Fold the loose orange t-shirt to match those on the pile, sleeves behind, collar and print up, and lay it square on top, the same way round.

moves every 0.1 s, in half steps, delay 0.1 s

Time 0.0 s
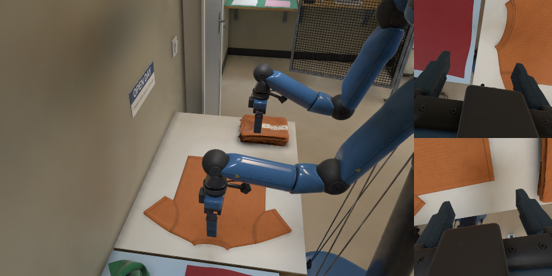C535 R555699554500600500518500598094e628666535 L507709432500600500518500598094e586657426

hold
R502498500500502500500 L502494500500504502500
R506496500502504502500 L506488500498510504500
R508494501502508504500 L508482501496514504500
R510494501502508504500 L508480501496516506500
R512494501502508504500 L510478501496518506500
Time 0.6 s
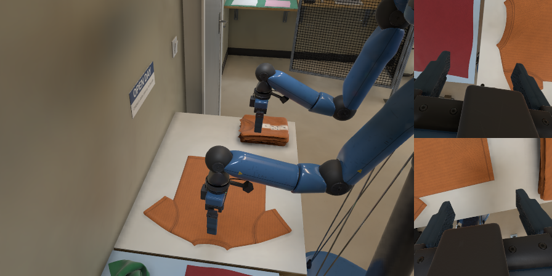C535 R556698554498600501522499598094e629666534 L508706432497600498526503597094e588658427

R512492499504510504500 L510476499496520506500
R512492501504512504500 L510472499496522508500
R512492501504512504500 L510472501494524508500
R514492501504512504500 L510470501494526508500
R514490499502512506500 L512468501494526508500
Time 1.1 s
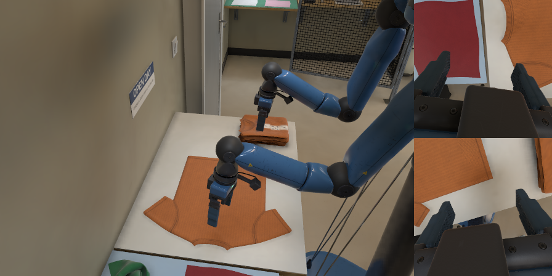C535 R559696554494600505532497595094e634667533 L511699432489599495545510589094e593660427

R516490499502512506500 L514468501493528510500
R516490501504514506500 L514466501493528510500
R516490501506514506500 L514464501493528510500
R516490501506514506500 L512462501493530510500
R516488501504516506500 L514464501493530510500
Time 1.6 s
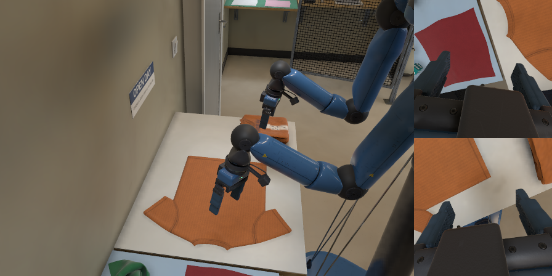C535 R563693554489599509544496590094e640668531 L514689433478597493566520573094e599663427

R518488501504516506500 L514462503491532509500
R518490501504514506500 L514462503491532509500
R518490499504514506500 L514462503493530510500
R516488501504516506500 L514462503493530510500
R518490501504516506500 L514464503493530510500
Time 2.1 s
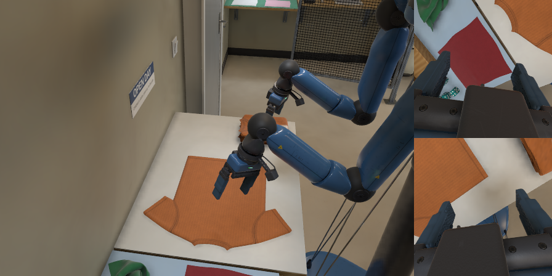C535 R568690554485598515557497582094e646668530 L518679433467594494582531548094e605665427

R516490501504514506500 L514464503493530510500
R516490501504514506500 L514464503493530510500
R516490501504514504500 L514466503493528510500
R516490501504514504500 L512466503493528510500
R516490501504512506500 L512466503493526510500
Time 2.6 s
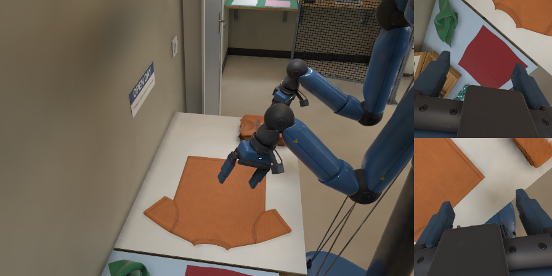C535 R572687555482596521568497573094e652668529 L522669434457590499588542521094e609666426

R514492501504512506500 L512470503494524508500
R514492501504512504500 L512472503496524508500
R512492501504512504500 L510472503496522508500
R510492499504510504500 L510474503496520506500
R510492501502508504500 L508476503496520506500
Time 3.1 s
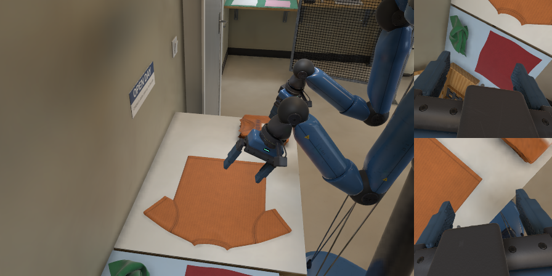C535 R576685555480594526576498565094e657668528 L525660435451587505587550498094e610666425

R510494501502508504500 L508480503496518506500
R510494501502508502500 L508482503496514506500
L506488502498510504500
hold
R500500500 L500498500
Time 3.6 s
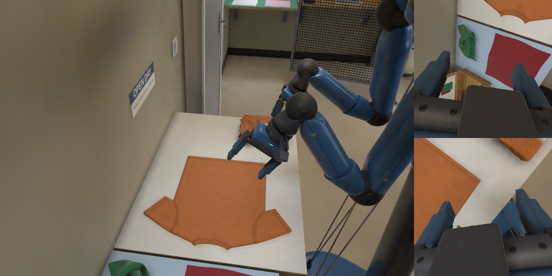C535 R578684555479593529580499560094e660668528 L527656436448585509583553485094e610666425

hold
hold
R500504500 L500504500
R502516500e502516500 L500516500e500516500
R502532500e502534500 L500532500e498534500
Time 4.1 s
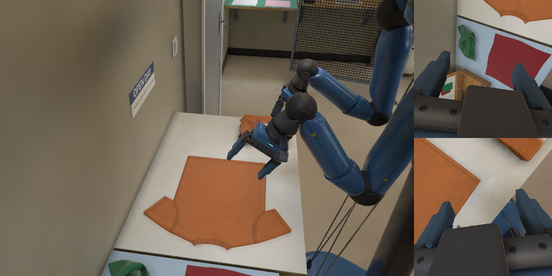C535 R578685555479593529580499560094e660668527 L527656436448585509583553485094e610666425

R500544500e504542500 L500544500e502542500
R498548500e506540498 L500550500e508542499
R500546500e506540498 L500548500e508542499
R502540500e504540500 L500540500e500540500
R500538500e502540500 L502538500e498540500
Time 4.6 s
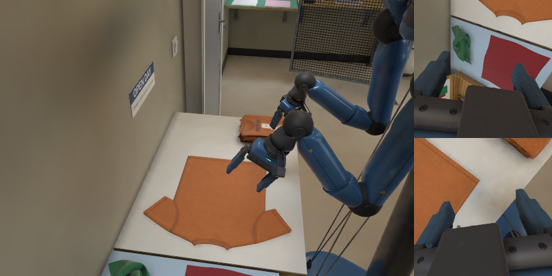C535 R578697555479594529580499560094e661678527 L527669436448585509583553485094e612677425

R500538500e500540500 L502538500e498540500
R500538500e500540500 L500538500e498540500
R500536500e500540500 L498536500e496540500
R500528500e496540502 L500528500e490538501
R500514500e494528502 L500514500e488526501
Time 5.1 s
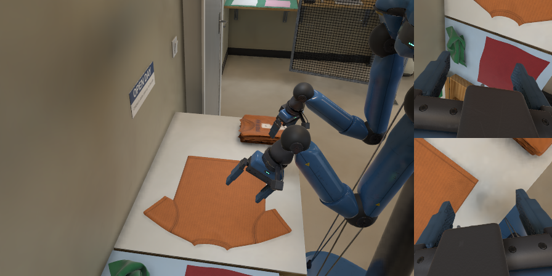C535 R578708555479593529580499560094e661689527 L527680436448585509583553485094e611688425

R500504500 L500504500
hold
hold
hold
R498504500500494500500 L504506502500500498500
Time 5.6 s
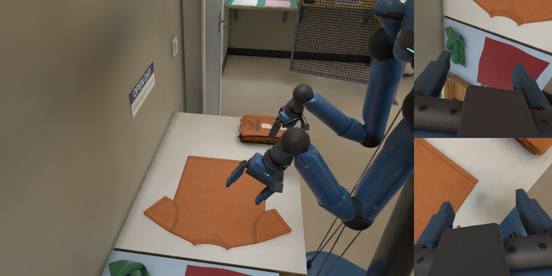C535 R578709555479593529580499560094e660693527 L527681436448585509583553485094e610691425

R496508500502488498497 L508512504
R496508500502484496500 L512516507498500496500
R496508500500482496500 L511516509498500496496
R496510500500482498495 L511518509500500496500
R494512500500480496495 L513520509500500494494
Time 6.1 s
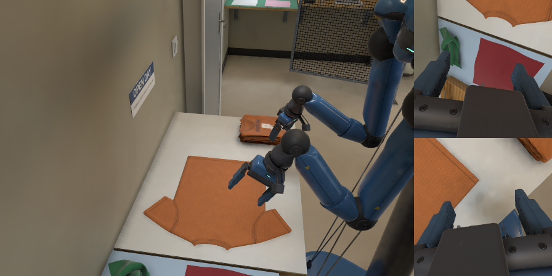C535 R577711555478594527571497570089e660693527 L529684437450586509585551485092e613691425

R494512500500478496500 L513522509498500494500
R494510500502476496500 L513522509498500494500
R494512500502476496500 L515524511498500494500
R494514500500476494495 L517524511498500494496
R494514500500474494500 L517524513500500494500
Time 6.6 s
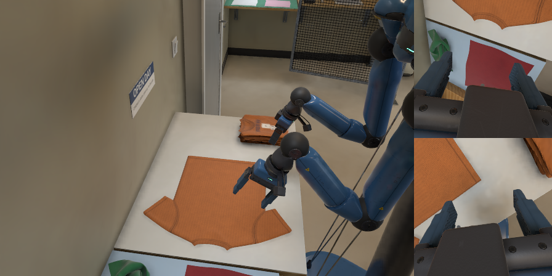C535 R576714555476594523554493584082e661692527 L533691440455589508588545484084e617692425

R492514499502472494497 L517526513500500494500
R492514497502470494500 L517528511499500492500
R492514497500470494497 L517528513499500492496
R492516499500470494500 L519530513499500492500
R492516499502468494497 L519530513499500492497
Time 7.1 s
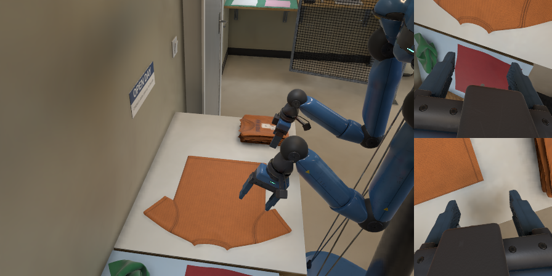C535 R573718555477596517528490595076e659693527 L538698443462592507591539484080e622693425

R492516499502468494500 L519530515499500492500
R492516499500468494497 L521530513499500492500
R494518500500466494500 L521532513499502492500
R494518500502466494497 L521532515499500492495
R492518499502466494500 L521532515501500492500
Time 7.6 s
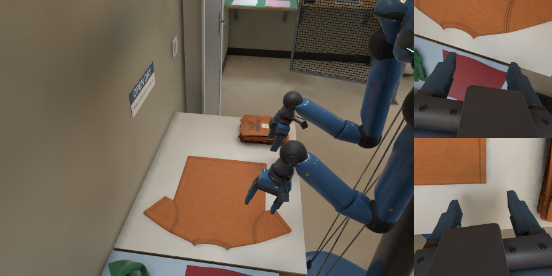C535 R571723554478597511496488599067e657693527 L544707447469595505593531483072e627693424

R492516499500466494497 L521532513501500492500
R492516499500466494500 L521532513499500492500
R492516499503466492497 L521532515499500492495
R494518498503466492500 L521532515499500492500
R494518498502468494497 L521530515499500492497
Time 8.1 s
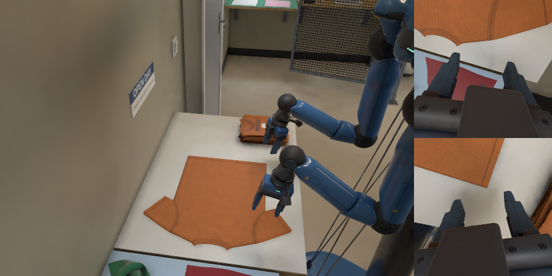C535 R569728554482598506463488592061e653693528 L549716451476597504596524483067e631693423

R492516499502468494500 L519530513499500492500
R492516501502466494497 L519530513499500492500
R494516502500468494500 L521530513501500492500
R494516500500468494497 L521530515501500492496
R494516500502470494500 L519528513499500492500
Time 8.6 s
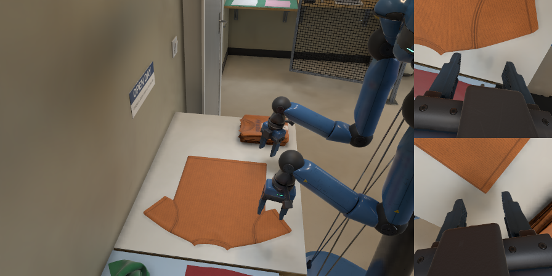C535 R567733554486599502435490576052e650693529 L555725455484599503597516483060e633693422

R494516500502470494500 L517528513499500492500
R494514500500470494500 L517528513498500494500
R494512500500472494495 L517526513498500494496
R496512500502474494500 L517524511500502494500
R496514500502474494500 L517522511500500494500
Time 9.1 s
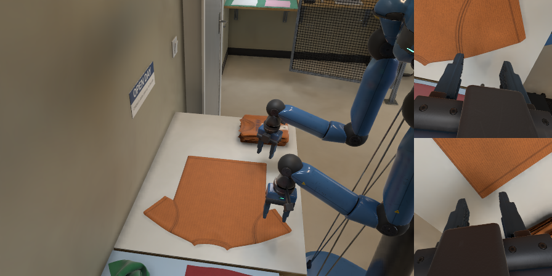C535 R565737554492600500416493554047e645693530 L560733459490600501598510482056e634693421

R494512502502476496500 L515522511498500494500
R494512502500476496496 L515522511498500494496
R496512500500478496500 L513520509500500494500
R496510500502480496500 L513518509500500494500
R496508500502480496500 L511518509
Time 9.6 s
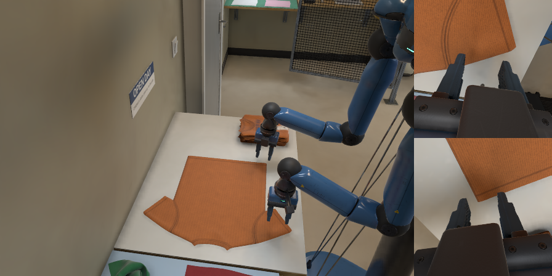C535 R564741554496600500406497533043e642693531 L564739462496600501598504482052e634693421

R496508502500482496497 L512516507500500496500
R498508502500484496500 L512514507498500494500
R498508500500486498500 L510514507498500496497
R498504500500492500500
L502502500500500500497
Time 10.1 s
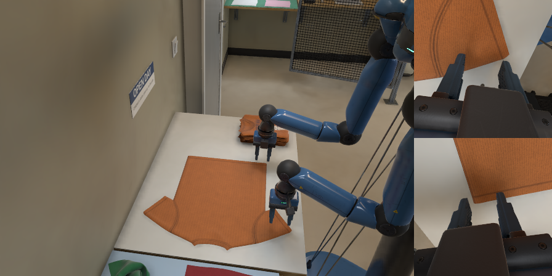C535 R563743555499600500402499518040e640693532 L567743464500600499598500482052e634693421

hold
hold
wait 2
R500504500 L500504500
R500510500 L500510500
R500514500 L500514500
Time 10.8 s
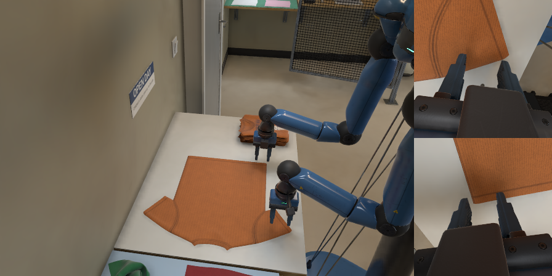C535 R563744555499600500402499518040e640693532 L567744464500600499598500482049e634693421

R500516502 L502516500502500500500
R500518502 L502518500
R500520502 L500520502
R500522502 L502520502
R500520502500500498500 L502520500
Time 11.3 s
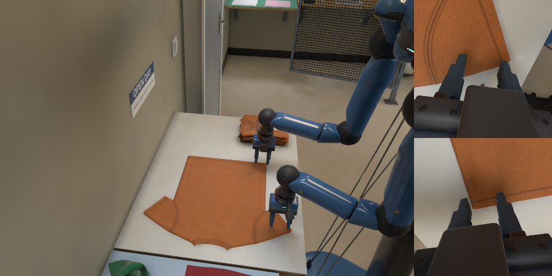C535 R563749555499600500402499518040e640693532 L567749464500600500598500482049e634693420

R498518500 L502520500
R498518500 L500518500
R500514502 L500514500
R500510502 L500510500
R500506500 L500506500
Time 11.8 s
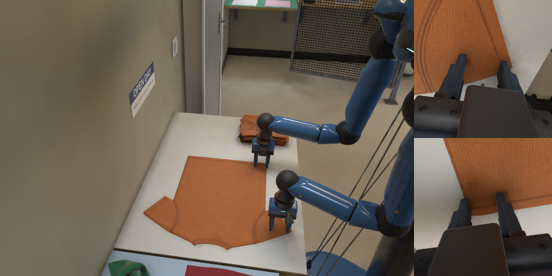C535 R563754555500600500402500518040e639693532 L567754464500600500598500482049e634693420

L500506500
hold
hold
R500506500500498498496 L500506500500500498495
hold
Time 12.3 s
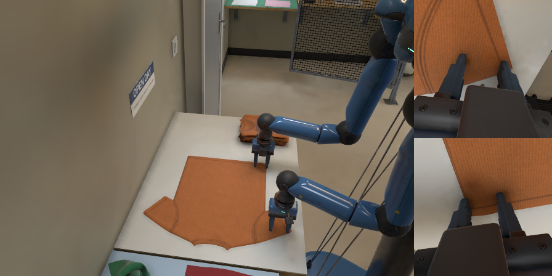C535 R563754555500600500402500518040e639692532 L567754464500600500598500482049e634693420

hold
hold
hold
L502506500
R502506500498500500497 L502506500500500500495
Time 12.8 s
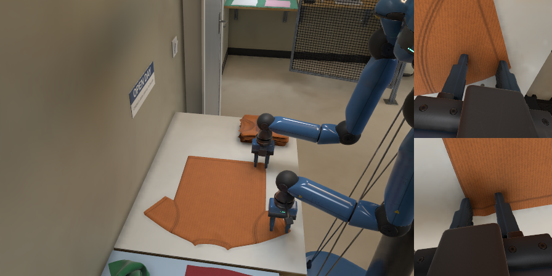C535 R562754555500600501402500517036e639693532 L567754464500600501598500482044e634693420

hold
hold
R502506500500500498500
R502506500500500498495 L500506500498500498495
hold
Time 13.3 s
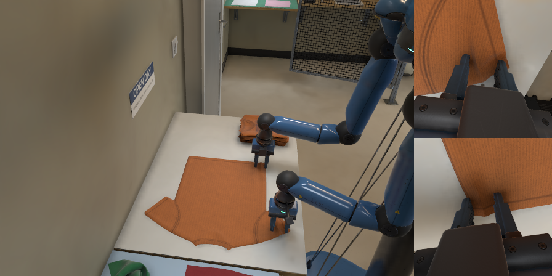C535 R562754556499600500402499517028e639693532 L567754464500600501598500482035e634693420

L502506500500500500500
hold
R502506500500500498496 L502506498500500500495
hold
L500506500
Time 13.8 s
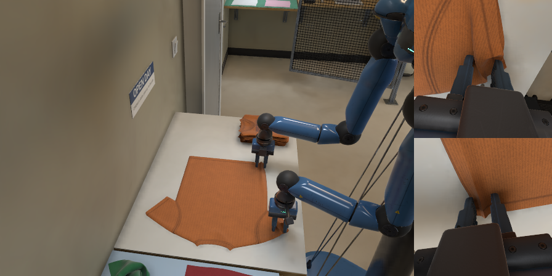C535 R562754556499600501402499518025e639693532 L567754464499600501598501482030e635693420

hold
R502506500498500498496 L500506498500500498494
hold
hold
hold
R502506498500500498495 L502506500498500500495
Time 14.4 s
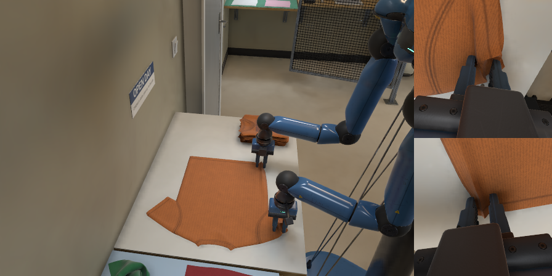C535 R562754556500600500402500518021e639693532 L567754464500600501598500482024e634693420

hold
hold
hold
R502506500500500500496 L502506498500500498494
hold
hold
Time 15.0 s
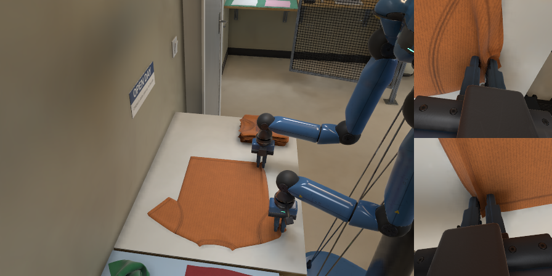C535 R562754556499600500402499518013e639693532 L567754464500600501598500482014e634693420

hold
R502506500498500498494 L500506498498500500493
R502506500498500498494 L500506498498500500493
R502506500500500498500
hold
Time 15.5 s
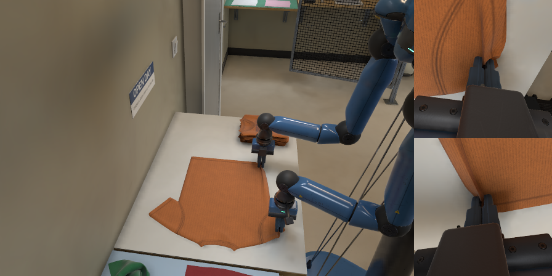C535 R563754556500600500402500518006e639693532 L567754464500600500598500482005e634693420

hold
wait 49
R504498498 L504498498
R508490499 L506490498
R510486499 L508486499
R514486497 L514486499
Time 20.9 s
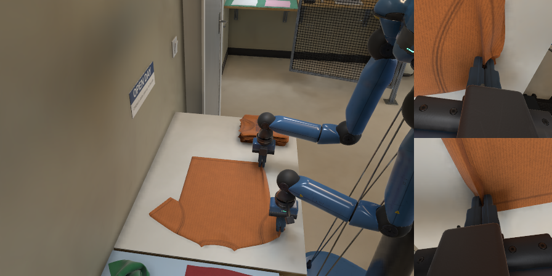C535 R563752555500600500402500518005e640693532 L568752464500600500598500482005e635693420

R522488495 L520488497
R526492496 L522490495
R526494496 L524494494
R530496494 L526496496
R532498494 L530498496
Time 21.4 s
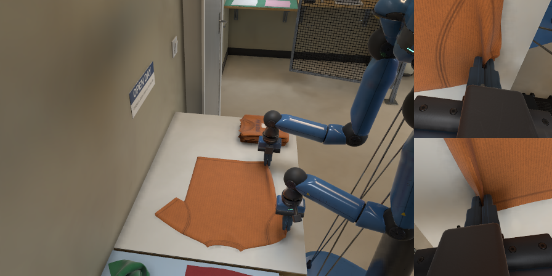C535 R570750554500600500402500518005e645693530 L574750463500600500598500482005e639693417

R534500494 L530500494
R534500494 L530500494
R534500494 L530500494
R534502494 L530502494
R532500494 L528500496
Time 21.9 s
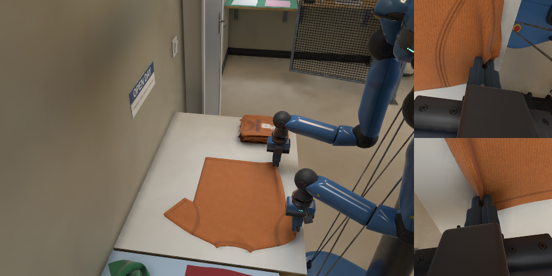C535 R579750552500600500402500518005e654693528 L582750461500600500598500482005e644691412

R528500496 L526500496
R524500496 L522500495
R520500497 L520500497
R518500497 L516500497
R512500499 L510500499
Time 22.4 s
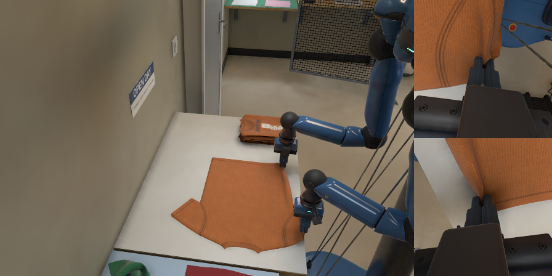C535 R586750551500600500402500518005e661692525 L589750460500600500598500482005e648690407

R506500498 L506500498
hold
hold
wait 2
R500496500 L498490502
R498494500 L494480502
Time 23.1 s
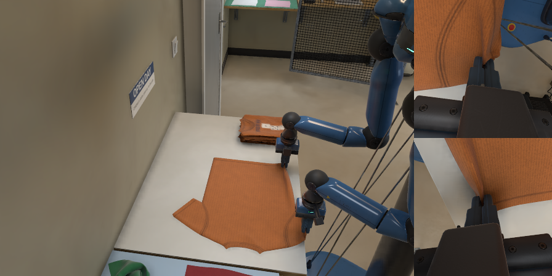C535 R588750551500600500402500518005e663692524 L590750460500600500598500482005e649690406

R496492502 L490476501
R496492502 L488476501
R496490500 L486474503
R494490500 L482474503
R492490501 L478474505
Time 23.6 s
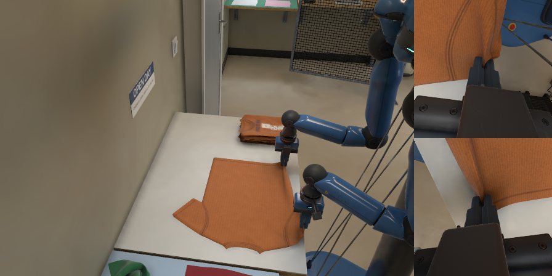C535 R587748551500600500402500518005e662692525 L587743460500600500598500482005e647690408

R492490503 L474474504
R490490503 L470474506
R488492501 L466476506
R486492501 L462478506
R486494503 L457480507
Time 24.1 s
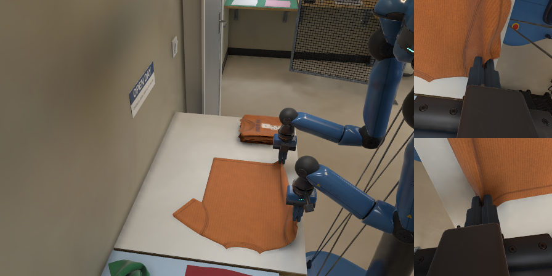C535 R584745552500600500402500518005e659693526 L579736462500600500598500482005e642692414

R486494503 L455484507
R484494503 L453486507
R484496503 L449490509
R482498503 L447494511
R482500503500500498500 L449498509
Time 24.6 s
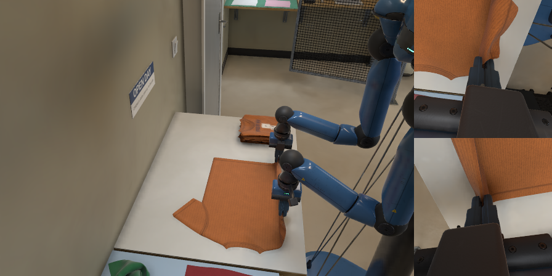C535 R580744552500600500402500518005e655693527 L566732464500600500598500482005e632693422

R484502503498500494500 L449502509500500498500
R484502503499500490500 L449506509500500494500
R484504503499500488500 L451510509499500490500
R484506503497500488500 L455514509497500488500
R484506503497500488500 L457518507497500486500
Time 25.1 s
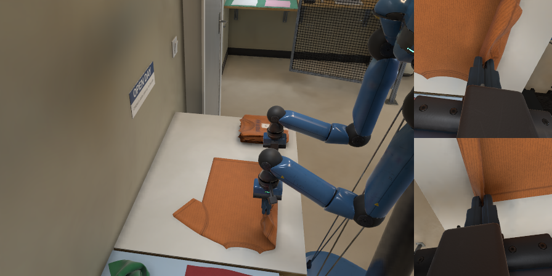C535 R575744553507600499402507518005e647693530 L552733467505600500598495482005e618692430

R486506503497500486500 L459520507497500484500
R490506501497500484500 L464522506497500482500
R490508501499500484500 L470524504497500480500
R490508501499500486500 L474524504497500480500
R492508501497500486500 L476524504497500482500
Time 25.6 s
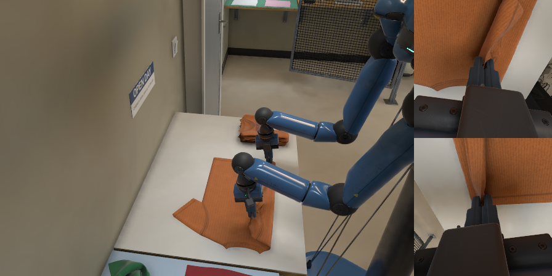C535 R571746554521598497404521517005e635692533 L542740469522597497596477483005e601687437

R494508502497500486500 L480524505495500482500
R496508502497500488500 L484524503497500484500
R496506500499500488500 L486522503499500486500
R496506500499500490500 L490522501499500488500
R498506500499500492500 L494518502499500490500
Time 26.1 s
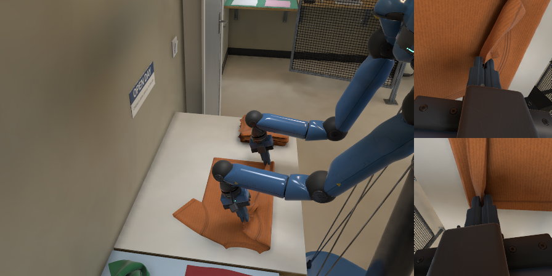C535 R569749554534594494408534517005e626690536 L536747470539592494590461484005e586679442

R500504500 L498510500
hold
hold
hold
L500500500
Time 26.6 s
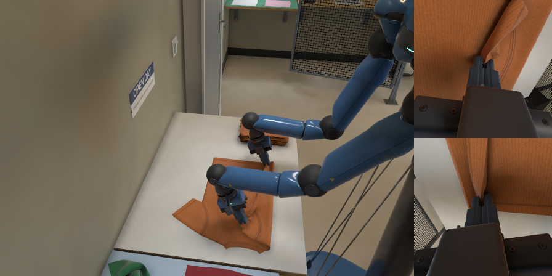C535 R569750554537593493409538516005e624689536 L536749470543590493588456484004e581676444

R500500500500500500519 L500500500500500500520
hold
hold
hold
hold
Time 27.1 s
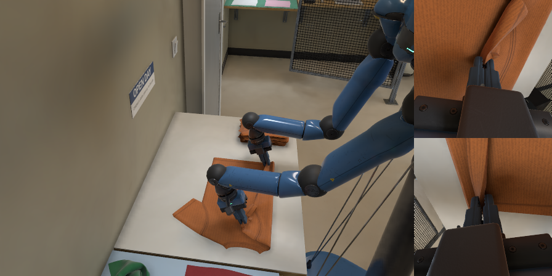C535 R569750554537593493409538516015e624689536 L536749470543590493589456484004e582676444

hold
hold
R496498502500500502500 L496498500
R492498501502500506500 L492498501500500504500
R490498501501500508500 L490496501
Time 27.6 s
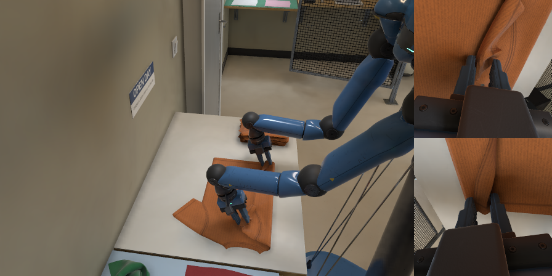C535 R569750554536593494408536516024e624689536 L535749470543590493589457484024e581676444

R488498501502500506500 L488496503502500504500
R484496503501500508500 L484496503501500508500
R482496503501500508500 L482496503501500512500
R480498503501500508500 L480496505501500512500
R478498505501500510500 L478496505503500512500
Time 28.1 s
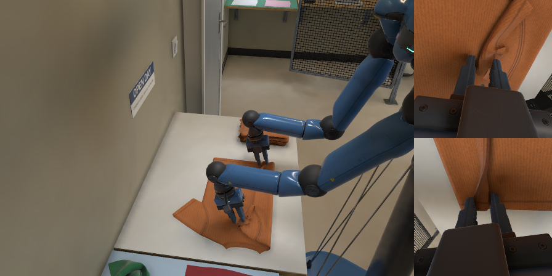C535 R564749555529596495406529517024e624689536 L531748471536593494592464483024e582676444

R478498505501500510500 L478496503503500512500
R478496505501500510504 L480496503501500512506
R478490503501500512500 L480492503501500514500
R478482505503500518508 L480484503503500518513
R482472505505500520500 L482474501505500520500
